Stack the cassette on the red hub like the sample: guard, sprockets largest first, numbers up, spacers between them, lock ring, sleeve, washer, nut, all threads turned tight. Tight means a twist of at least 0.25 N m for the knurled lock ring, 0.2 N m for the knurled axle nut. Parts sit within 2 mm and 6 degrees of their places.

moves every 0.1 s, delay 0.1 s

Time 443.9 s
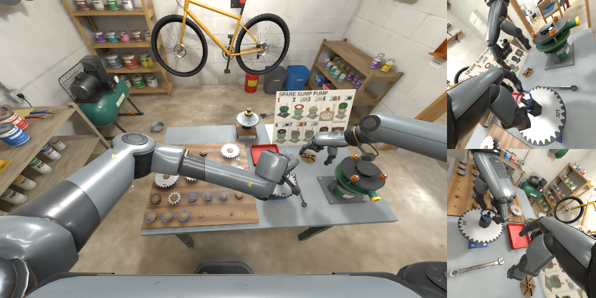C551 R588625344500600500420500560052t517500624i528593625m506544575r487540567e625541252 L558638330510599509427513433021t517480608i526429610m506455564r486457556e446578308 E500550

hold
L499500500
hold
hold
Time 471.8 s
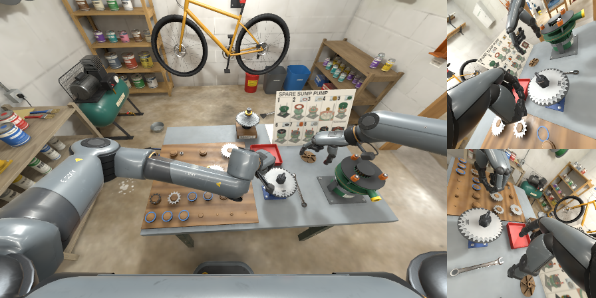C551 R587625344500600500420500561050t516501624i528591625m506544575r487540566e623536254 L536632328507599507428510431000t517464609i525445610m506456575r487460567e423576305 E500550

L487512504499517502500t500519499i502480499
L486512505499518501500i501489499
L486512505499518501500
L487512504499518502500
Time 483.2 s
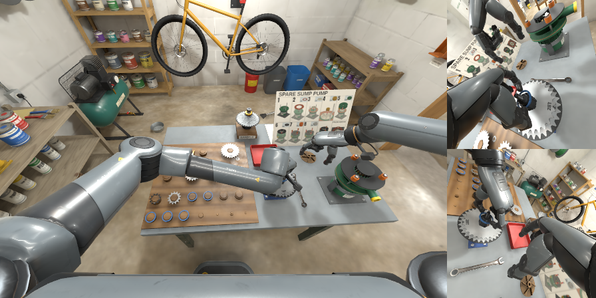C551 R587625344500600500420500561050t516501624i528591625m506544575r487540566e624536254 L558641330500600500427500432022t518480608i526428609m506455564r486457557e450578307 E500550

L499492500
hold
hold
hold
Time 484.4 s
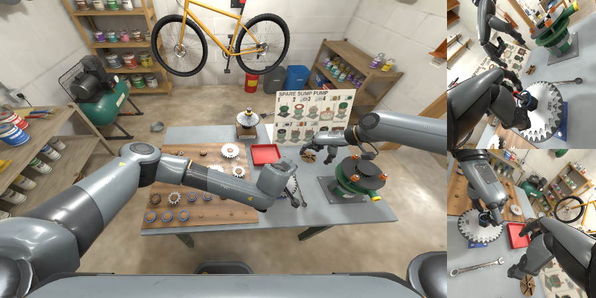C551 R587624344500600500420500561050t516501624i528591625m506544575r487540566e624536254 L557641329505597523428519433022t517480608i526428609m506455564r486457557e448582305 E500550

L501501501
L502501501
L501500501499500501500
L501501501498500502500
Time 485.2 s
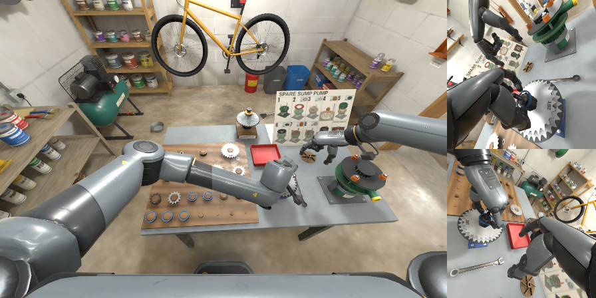C550 R588624344500600500420500561050t516501624i528591625m506544575r487540566e624536254 L558643330498599517427510432019t517479607i526433607m506455563r486457557e451580306 E500550

L502503500497500504500t501493499i500504500
L502504500498500503500
hold
Lt501495498i500502500
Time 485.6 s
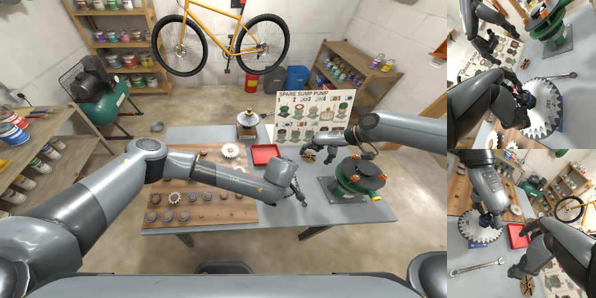C550 R588624344500600500420500561050t516501624i528591625m506544575r487540566e624536255 L558643330494599514427505432017t517478608i526434607m506455563r486457557e453579307 E500550

Lt501497499i500501501m500501501r500501501
Lm500501503r500501502
hold
L502500500
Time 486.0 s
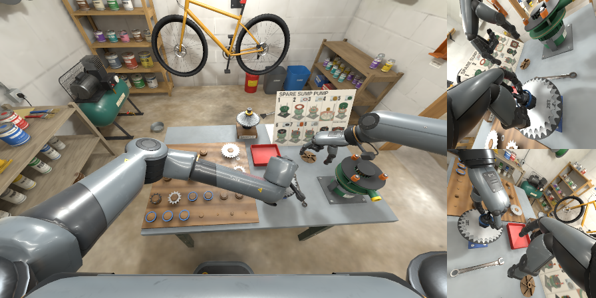C550 R588624344500600500420500561050t516501624i528591625m506544575r487540566e624536255 L558643330494599513427505432016t517478608i526434607m506456565r487458558e453579307 E500550

L502496500
L502492500t501497498m500500502r500500501
L502489500t501496498i500502499m500500501
L500493501t501494498i500504499m500500499r500500499
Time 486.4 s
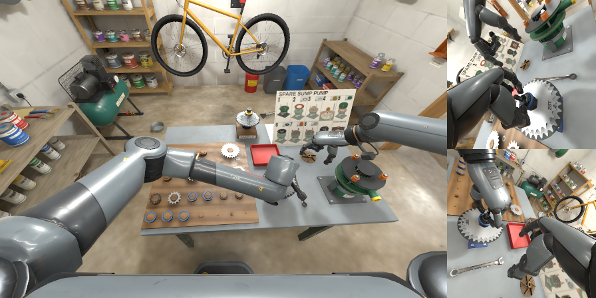C551 R587624344500600500420500561050t516501624i528591625m506544575r487540566e624536254 L558640329494599513427504432013t518475607i526435608m506456567r487458559e452578307 E500550

Lt500495499i499505499
L499499500t499500501i500500502m500500508r500502508
Lt499498502i500503502
Li500503501
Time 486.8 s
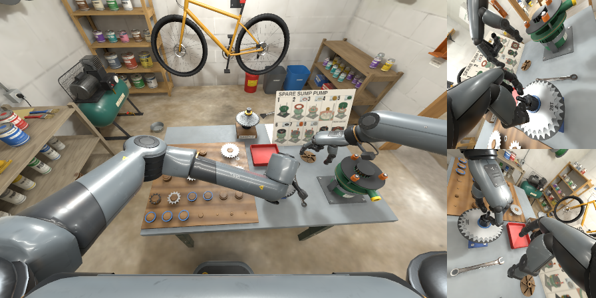C551 R588624344500600500420500561050t516501624i528591625m506544575r487540566e624536254 L558639330493599513427504432008t517472607i525438609m506456573r487460565e453578307 E500550

Lt500496500i500505500
Lt500496500i499505500
Lt500496499i499505500
Lt500497500i500505500
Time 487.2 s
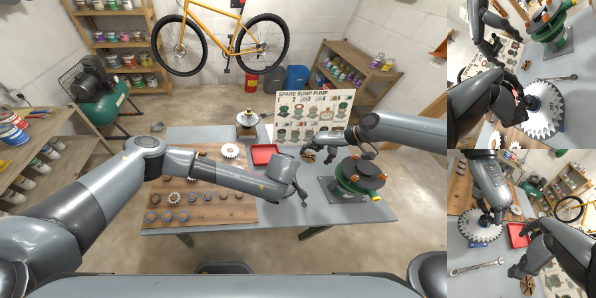C551 R587624344500600500420500561050t516501624i528591625m506544575r487540566e624536254 L558639330493599513427504432001t517467608i525444609m506456575r487460567e452578307 E500550

Lt500497500i500500499
Lt500501500i500501499
Lt501498499i500503498m500500499r500500499
Lt501496497i500506497m500500497r500500497
Lt501497498i500505498
Lt500497498i499505497m500500497r500500497
Lt500498499i499504498
Lt500499500i500501500m500500501r500500501
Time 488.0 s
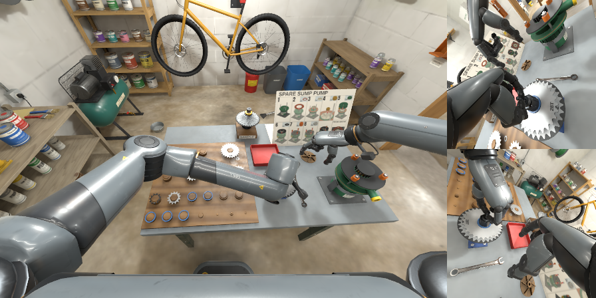C551 R587624344500600500420500561050t516501624i528591625m506544575r487540566e624536254 L558639330493599513427504432000t517466607i525445609m506456572r487460564e452578307 E500550

Lt500501500i500499500
Li500498500
Lt500502500i500498500
Lt500503500i500497500
Lt501507500i501492500m500500501r500500501
Lt500511501i501487500
Lt500515501i501484500m500500502r500500501
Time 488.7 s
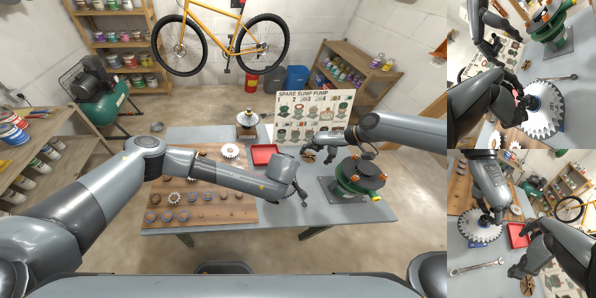C551 R587624344500600500420500561050t516501624i528591625m506544575r487540566e624536254 L558639330493599513427504432008t518471607i525438609m506456573r487460565e452578307 E500550

Lt500514506i501483504r500500501
Lt499516512i501483512
Lt499519515i501484515
Lt500516510i501488510
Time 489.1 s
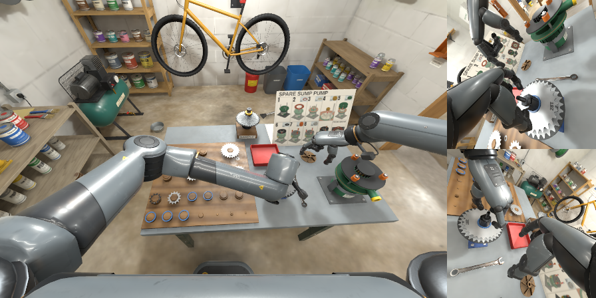C551 R587624344500600500420500561050t516501624i528591625m506544575r487540566e624536254 L558639330493599513427504432038t517490617i527416618m506456575r487460566e452578307 E500550

hold
Li501496501
Lt500502500
Lt500501500i500498500
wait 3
L500497500
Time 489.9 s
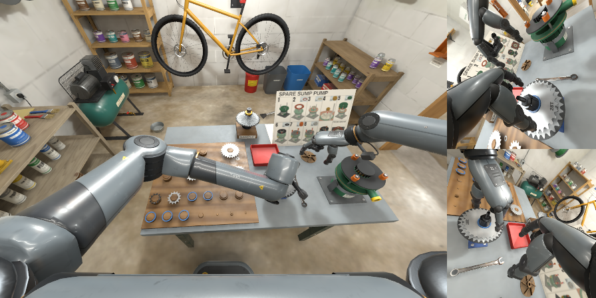C551 R587624344500600500420500561050t516501624i528591625m506544575r487540566e624536254 L558639330493599513427504432057t517503624i528404625m506456575r487460566e452578307 E500550

L500486500
L498477502
L491477510
L483483519499500500500
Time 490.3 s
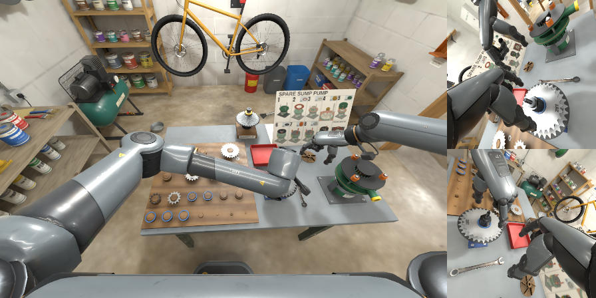C550 R587624344500600500420500561050t516501624i528591625m506544575r487540566e624536254 L556631332493599513427504432057t517503624i528404625m506456575r487460566e450575309 E500550

L474494530498499499500
L468503537498499499500e473494502
L466512539498499499500e474497500
L467517538497499499500e477500498
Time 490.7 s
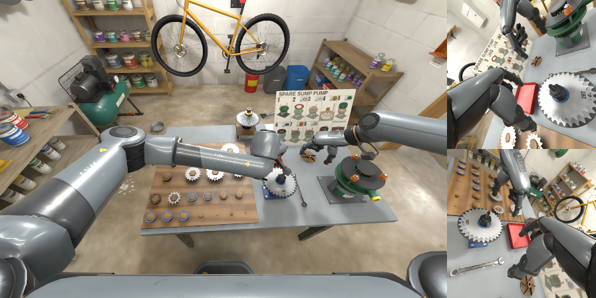C551 R588624344500600500420500561050t516501624i528591625m506544575r487540566e624536254 L544632346495599511427503431057t517503624i528404625m506456575r487460566e439572309 E500550

L469521537497499499500e481502497
L469522537498499498500e484502497
L468522537498500498500
L468522537497500499500
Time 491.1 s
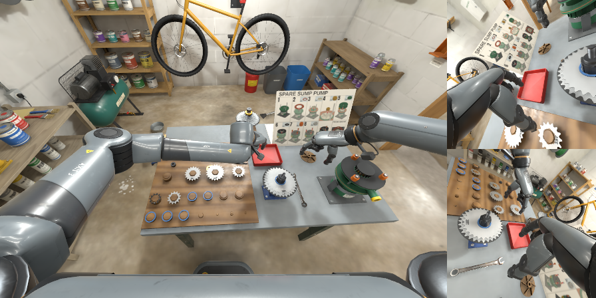C551 R587624344500600500420500561050t516501624i528591625m506544575r487540566e624536254 L530641363497600506428502431057t517503624i528404625m506456575r487460566e432573308 E500550

L468522537497499499500
L469522536498499498500
L469521536498499498500
L471519533498499499500
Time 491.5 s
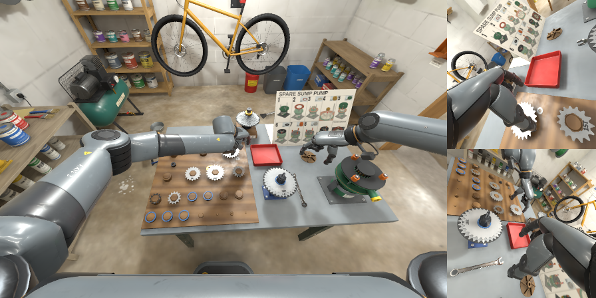C551 R587624344500600500420500561050t516501624i528591625m506544575r487540566e624536254 L517651379499600502429501430057t517503624i528404625m506456575r487460566e433574308 E500550

L477515528498499499500
L484511520
L491505510
L497502502
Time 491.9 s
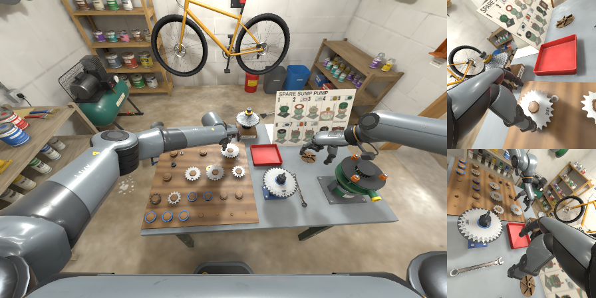C551 R587625344500600500420500561050t516501624i528591625m506544575r487540566e624536254 L509657387500600500429500429057t517503624i528404625m506456575r487460566e436575308 E500550

hold
hold
L501507500
L501515500
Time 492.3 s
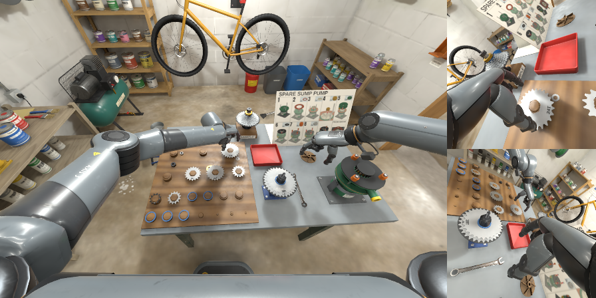C550 R588624344500600500420500561050t516501624i528591625m506544575r487540566e624536254 L509658388500600500429500429057t517503624i528404625m506456575r487460566e437575308 E500550

L500517499
L500515499
L500512499
L500509500
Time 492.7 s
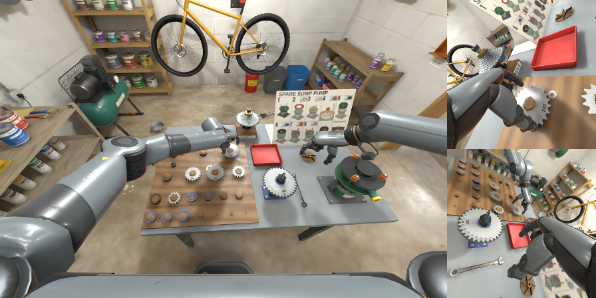C551 R587624344500600500420500561050t516501624i528591625m506544575r487540566e624536254 L509665387500600500430500429057t517503624i528404625m506456575r487460566e441579307 E500550

L499507501
L500507500
hold
L500502499
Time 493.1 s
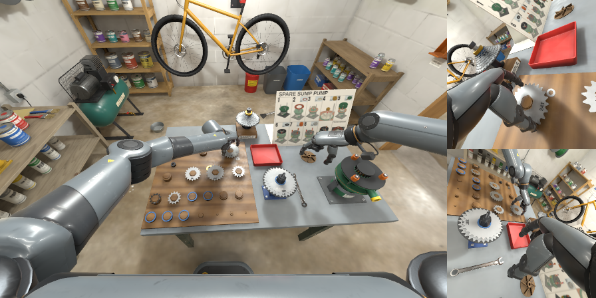C550 R587624344500600500420500561050t516501624i528591625m506544575r487540566e624536255 L509667388500600500430500429058t517504624i528404625m506456575r487460566e443580307 E500550

hold
hold
Lt500495500i499506500
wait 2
Lt500495499i499506496
Lt500494497i499507494
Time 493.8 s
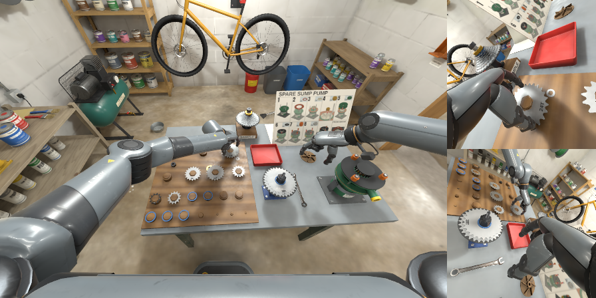C550 R587624344500600500420500561050t516501624i528591625m506544575r487540566e624536255 L509667388500600500430500429052t516501623i528409624m506456575r487460566e443580307 E500550

Lt501496499
Lt501493502i499509503m500500499
Lt501487502i498516504m500500497r500500497
Lt501481502i498520503
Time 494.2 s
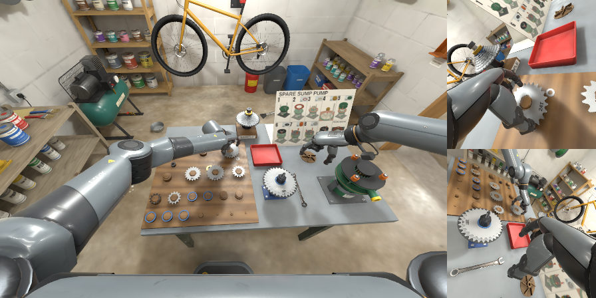C551 R587624344500600500420500561050t516501624i528591625m506544575r487540566e624536254 L509667388500600500430500429052t516501623i528409623m506456574r487460566e443580306 E500550

Lt502481501m500500497r500500497
Lt503480501i499519498m500500497r500500497
Lm500500497r500500497
Lm500500497r500500497
hold
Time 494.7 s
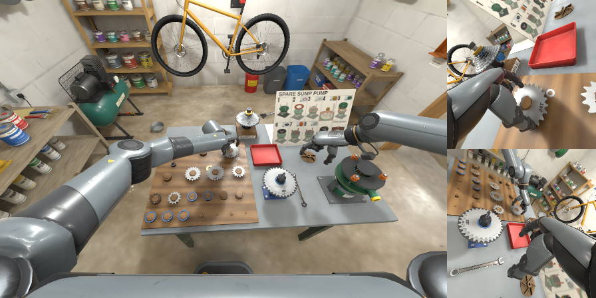C551 R587624344500600500420500561050t516501624i528591625m506544575r487540566e624536254 L509667388500600500430500429051t515500623i528409623m506456569r487460561e443580306 E500550

Lt504480500m500500497r500499497
L499500500e499496502
L499496500
L499491500m500500497r500499498
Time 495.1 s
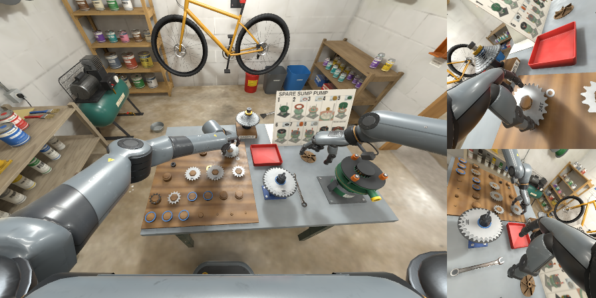C551 R587624344500600500420500561050t516501624i528591625m506544575r487540566e624536254 L509666387500600500430500429051t516500623i528409623m506456566r487459558e442579307 E500550

L499486500
L502480497
L505475493
L510473488501500499500
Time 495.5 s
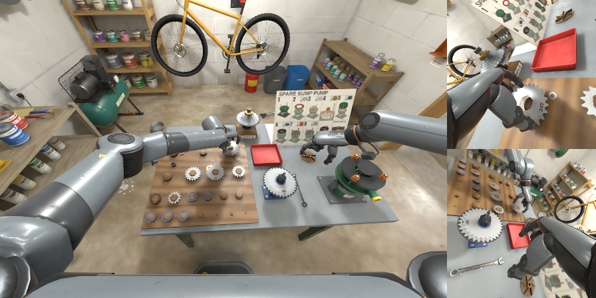C551 R588624344500600500420500561050t516501624i528591625m506544575r487540566e624536254 L510658386500600500430500429051t516500623i528409623m506456564r487458556e437575308 E500550

L516474482501500498500
L519475478501500498500
L519476477501500498500
L519477476502500498500
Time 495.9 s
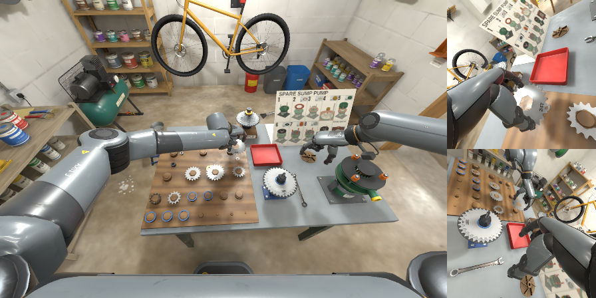C551 R587624344500600500420500561050t516501624i528591625m506544575r487540566e624536254 L518647377502600503430504429051t516500623i528409623m506456564r487458556e430573308 E500550

L518477476
L519477476501500498500
L519476477501500498500e497494501
L520478477501500499500e501494502
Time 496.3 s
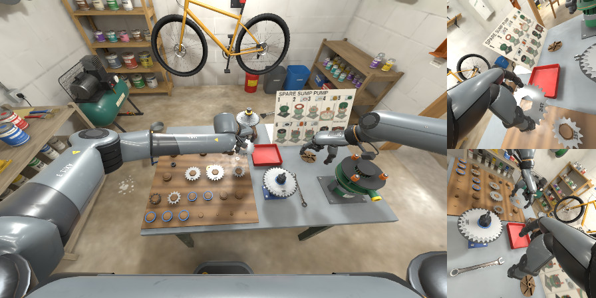C551 R587624344500600500420500561050t516501624i528591625m506544575r487540566e624536254 L526637367505600505430507429051t516500623i528409623m506456564r487458556e427572308 E500550

L520477477502500499500e502496502
L521479475502500498500e502499501
L521481474501500498500
L522484473501501498500
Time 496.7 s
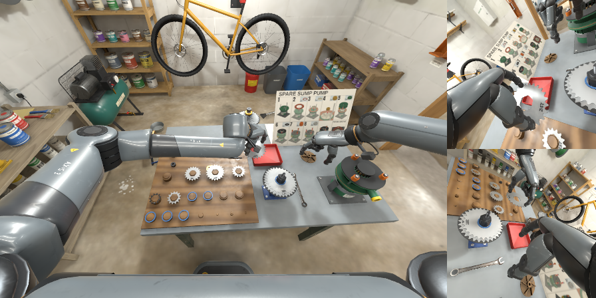C551 R587624344500600500420500561050t516501624i528591625m506544575r487540566e624536254 L535628356507599508431511429051t516500623i528409623m506456564r487458556e428571308 E500550

L523487472
L523491472501500499500
L524494471
L524498471501500499500t504481500i498520498m500499500r500499500
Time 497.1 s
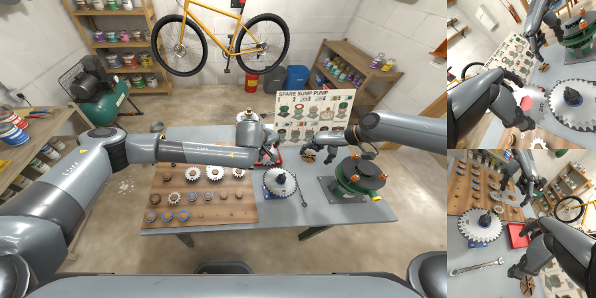C551 R587624344500600500420500561050t516501624i528591625m506544575r487540566e624536254 L545623344509599509430513429051t516500623i528409623m506456564r487458556e433573308 E500550

L524500471501500499500e519506500
L523503472501500499500e519506499
L521505474501500499500
L516510480501500499500
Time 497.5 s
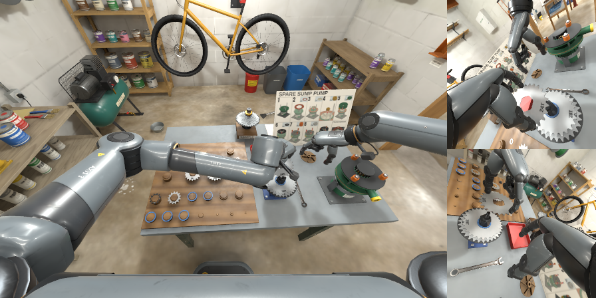C551 R587625344500600500420500561050t516501624i528591625m506544575r487540566e624536254 L555625332511599511431515430053t516501623i528410623m506455564r486457556e442577308 E500550

L508516489
L503520495
L501521499
L500517500
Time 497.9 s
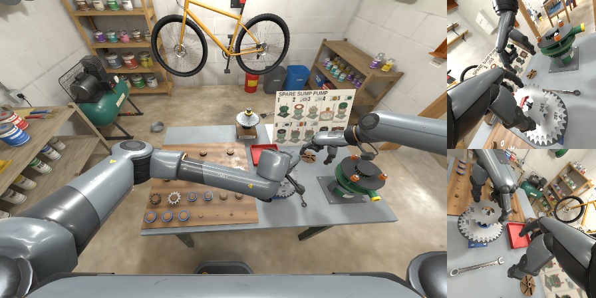C551 R587625344500600500420500561050t516501624i528591625m506544575r487540566e624536254 L558633329511599511431516430053t516501623i528410623m506455564r486457556e444582306 E500550

L499508500
hold
hold
L499504501498500499500
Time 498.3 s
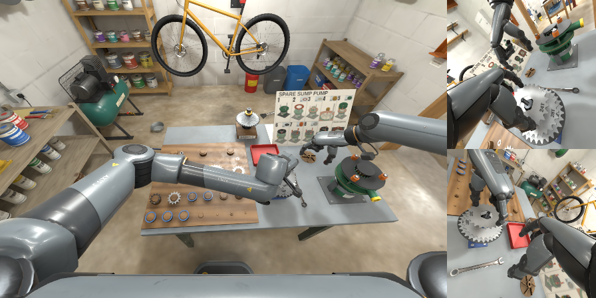C551 R587625344500600500420500561050t516501624i528591625m506544575r487540566e624536254 L558635329511599511431516430053t516502623i528410623m506455564r486457556e444583305 E500550

L499508502496500497500
L499507502
L499504501e500499501
L500502499
